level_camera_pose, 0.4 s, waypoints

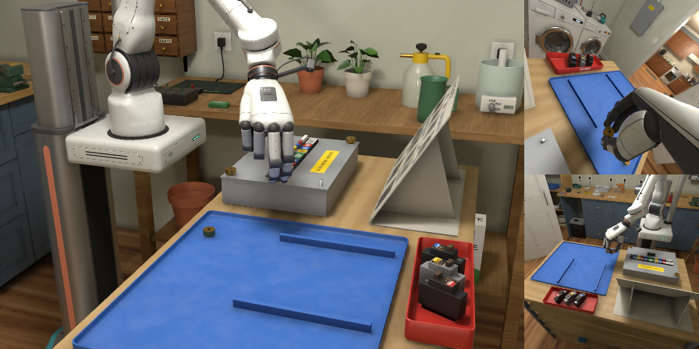R 25 460 1207, -2 100 0, 12 0 -99, 16, tips 22 48 176, 34 86 177, 8 86 177, -15 61 79, -31 60 72. Base. Camera 599, -1 36 93, 100 2 0
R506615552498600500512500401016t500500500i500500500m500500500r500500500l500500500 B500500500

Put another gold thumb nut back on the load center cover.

R525616566499600500535501406002t501511497i499495499m500495498l501500500 B500501500
